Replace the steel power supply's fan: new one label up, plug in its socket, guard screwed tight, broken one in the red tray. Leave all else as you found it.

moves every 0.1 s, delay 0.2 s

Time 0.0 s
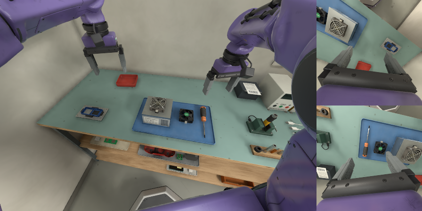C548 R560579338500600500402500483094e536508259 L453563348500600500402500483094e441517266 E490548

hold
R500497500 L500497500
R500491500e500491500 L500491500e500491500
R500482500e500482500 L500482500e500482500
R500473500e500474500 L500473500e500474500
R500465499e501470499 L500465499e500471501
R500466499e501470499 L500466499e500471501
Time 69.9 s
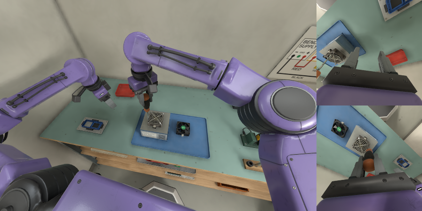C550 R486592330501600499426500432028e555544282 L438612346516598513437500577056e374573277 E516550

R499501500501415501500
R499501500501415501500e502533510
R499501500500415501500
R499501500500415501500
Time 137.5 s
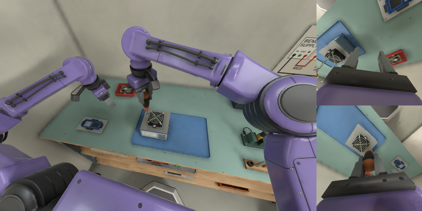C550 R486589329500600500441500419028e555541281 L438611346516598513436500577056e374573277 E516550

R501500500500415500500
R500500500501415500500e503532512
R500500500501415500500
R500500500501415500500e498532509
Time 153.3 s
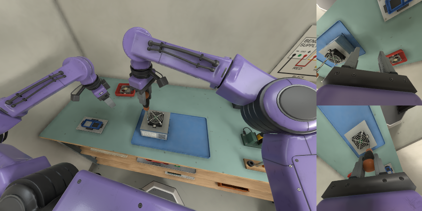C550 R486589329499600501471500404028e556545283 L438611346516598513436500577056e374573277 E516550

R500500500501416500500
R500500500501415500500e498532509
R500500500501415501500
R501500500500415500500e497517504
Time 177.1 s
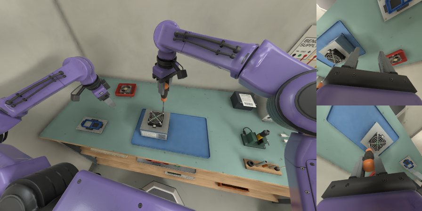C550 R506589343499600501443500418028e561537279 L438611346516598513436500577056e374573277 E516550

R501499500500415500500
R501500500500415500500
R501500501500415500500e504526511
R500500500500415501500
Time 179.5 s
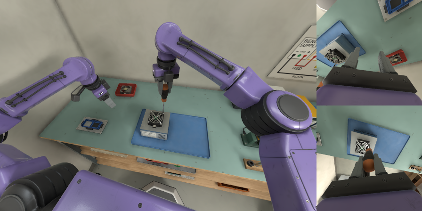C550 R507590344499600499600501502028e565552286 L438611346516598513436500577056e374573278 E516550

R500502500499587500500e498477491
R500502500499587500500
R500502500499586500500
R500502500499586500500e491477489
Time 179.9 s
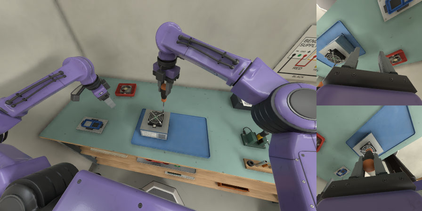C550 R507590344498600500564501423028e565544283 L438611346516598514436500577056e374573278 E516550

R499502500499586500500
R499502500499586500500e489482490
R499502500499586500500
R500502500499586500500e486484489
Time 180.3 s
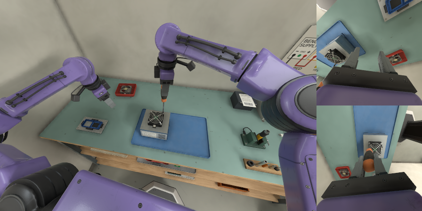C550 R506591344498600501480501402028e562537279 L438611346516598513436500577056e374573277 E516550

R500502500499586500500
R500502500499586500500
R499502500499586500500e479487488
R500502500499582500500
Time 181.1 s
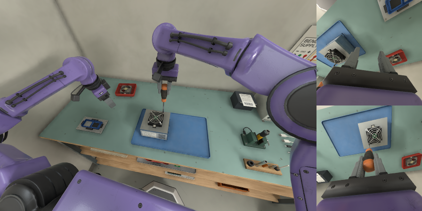C550 R506590344500600501405500531028e552529273 L438611346516598513436500577056e374573277 E516550

R501497499500433500500e519510510
R501499499500421500500
R501499500500417500500
R501499500500416501500
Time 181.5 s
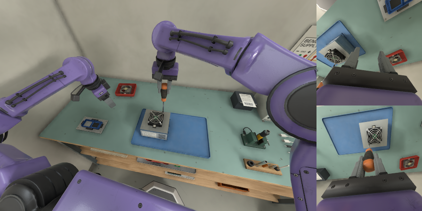C550 R506589343500600501400500492028e556531275 L438611346516598513436500577056e374573277 E516550

R501499500500416501500
R501499500501416501500
R501500500501415500500
R501500500501415500500e512522512
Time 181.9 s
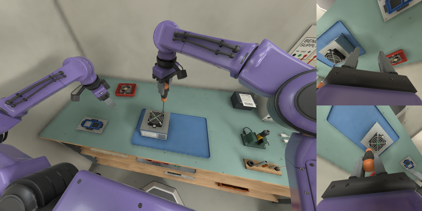C550 R506589343499600500443499418028e561536278 L438611346516598513436500577056e374573277 E516550

R500500500501415500500
R500500501500416500500
R501500501500416500500e504525512
R501500501500415500500
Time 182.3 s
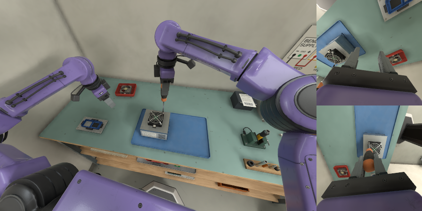C550 R506589343498600500529500404028e564542282 L438611346516598513436500577056e374573277 E516550

R500500500500415501500
R500500500500415501500e500526510
R500500500501415501500
R500500500501416500500
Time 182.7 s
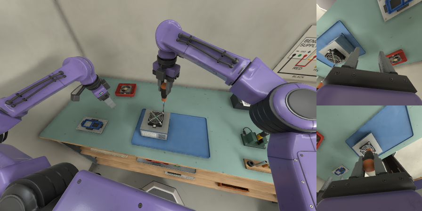C550 R507589343499600498593500463028e564549285 L438611346516598513436500577056e374573277 E516550

R500500500501416500500e497525507
R500500500500416500500
R500500500500415500500
R500500500500419500500e492525506
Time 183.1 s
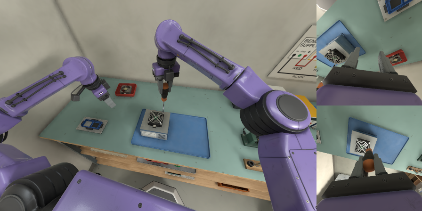C550 R507589344500600499587500549028e564557287 L438611346516598513436500577056e374573277 E516550

R500500500500440500500
R500500500500464500500
hold
hold
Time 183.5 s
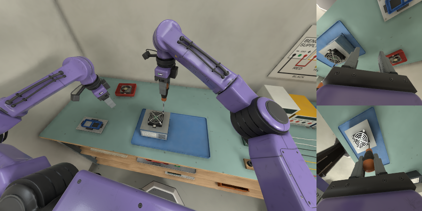C550 R507589344501600499527501596028e562563289 L438611346516598513436500577056e374573277 E516550

hold
hold
R500503500
R500506500500504500500
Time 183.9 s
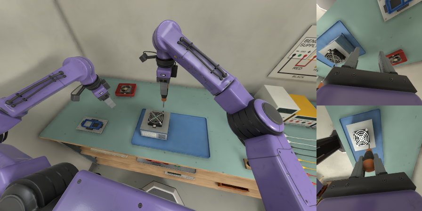C550 R506589344501600499519501598028e561564289 L438611346516598513436500577056e374573277 E516550

R500507500500525500500
R501505499500549500500
R501503499500570500500e509482496
R501503500500580500500
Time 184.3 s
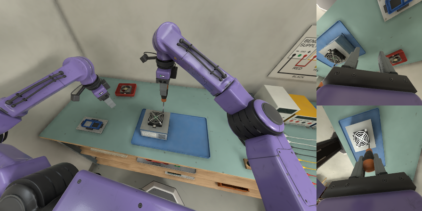C550 R506591344501600499537500593028e562563289 L438611346516598513436500577056e374573277 E516550

R501503500499584500500
R500503500499585500500e504477494
R500503500499585500500
R500503500499585500500
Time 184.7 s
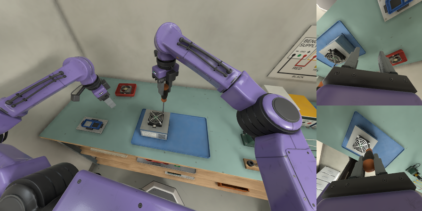C550 R507591344500600499594501534028e565556287 L438611346516598513436500577056e374573277 E516550

R500503500499586500500e501477492
R500502500499586500500
R500502500499586500500
R500502500499585500500e497477490
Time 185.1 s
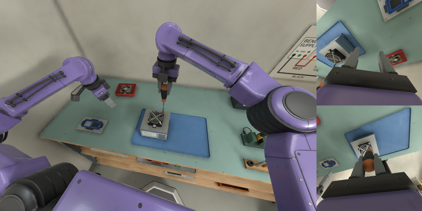C550 R507591344499600499586501448028e565548285 L438611346516598513436500577056e374573278 E516550

R500502500499586500500
R499502500499585500500
R499502500499586500500e490478488
R499502500499585500500
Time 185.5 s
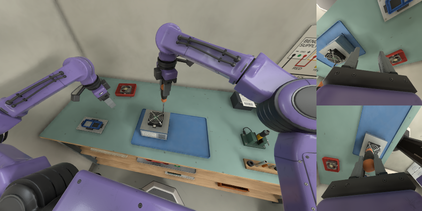C550 R507591344498600500513501401028e564541281 L438611346516598513436500577056e374573277 E516550

R499502500499585500500
R499502500499585500500e484481487
R499502500499585500500
R499502500499586500500
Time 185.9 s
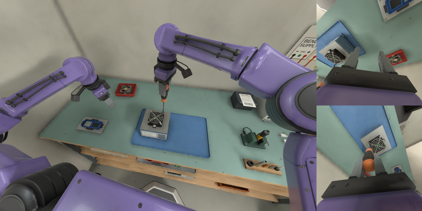C550 R506591344499600501431500428028e559534277 L438611346516598513436500577056e374573277 E516550

R499502500499586500500e479487488
R500502500500581500500
R500499500500560500500
R500496500500532500500
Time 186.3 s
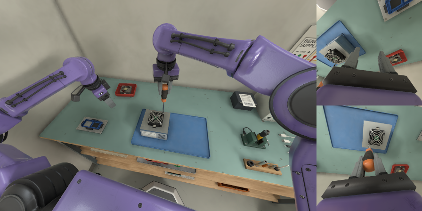C550 R506591344500600501400500509028e553530274 L438611346516598513436500577056e374573277 E516550

R500495500500491500500
R500495500500457500500
R501497499500432500500e519510510
R501499499500421500500
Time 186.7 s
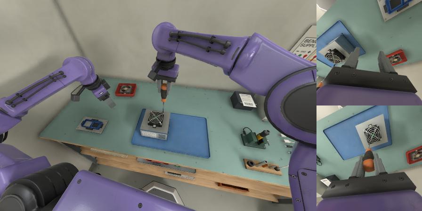C550 R506590343500600501402500521028e552529272 L438611346516598513436500577056e374573277 E516550

R501499500500417500500
R501500500500416500500e520518513
R500500500500416500500
R501500500500416500500
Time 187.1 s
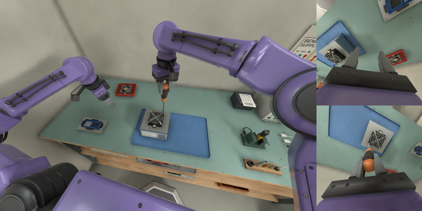C550 R506589343499600501420500441028e558533276 L438611346516598513436500577056e374573277 E516550

R501500500501416501500e515522513
R501499500501415501500
R501500500500415501500
R501499500501415500500e507525513
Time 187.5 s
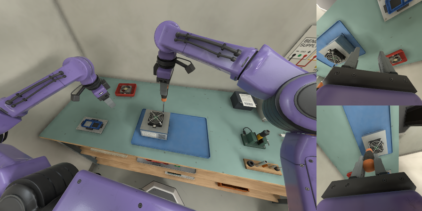C550 R507589343498600500495500400028e563539280 L438611346516598513436500577056e374573277 E516550

R500500500501415500500
R500500501501415500500
R500500501500416500500e500525509
R500500500500416500500
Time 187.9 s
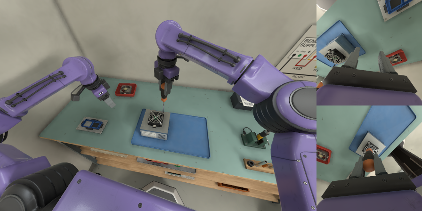C550 R507589343498600499575501434028e565547284 L438611346516598513436500577056e374573277 E516550

R500500500500416500500
R500500500500415500500e496526508
R500500500500415501500
R500500500500415501500
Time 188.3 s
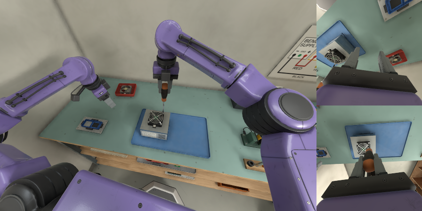C550 R507589343500600498599500517028e564554286 L438611346516598513436500577056e374573277 E516550

R500500500500415501500
R500501500501419500500
R500504500501440500500
R500507500500469500500
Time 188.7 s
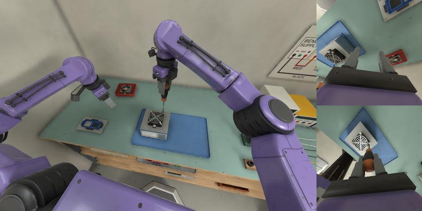C550 R506589344501600499548501588028e563561288 L438611346516598513436500577056e374573277 E516550

R500506500500510500500
R500504500500544500500
R500503500500568500500
R501503500499580500500e505476495
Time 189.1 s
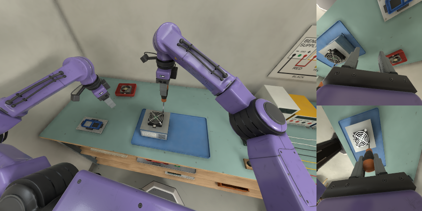C550 R506591344501600499537500593028e563562289 L438611346516598513436500577056e374573277 E516550

R501503500499584500500
R500503500499585500500e503478494
R500503500499586500500
R500503500499586500500
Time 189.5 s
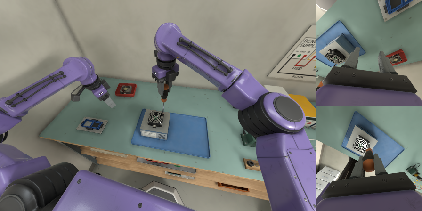C550 R507591344500600499594501535028e565554287 L438611346516598513436500577056e374573277 E516550

R500503500499586500500e500477492
R500502500499586500500
R500502500499586500500
R500502500499586500500e495477490
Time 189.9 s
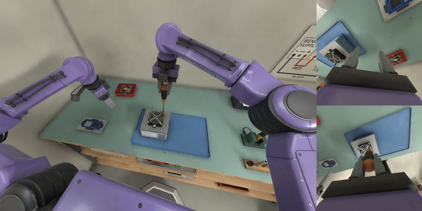C550 R507591344499600499586501449028e565547284 L438611346516598513436500577056e374573278 E516550

R500502500499586500500
R499502500499586500500
R499502500499586500500e489480489
R499502500499586500500e489483490
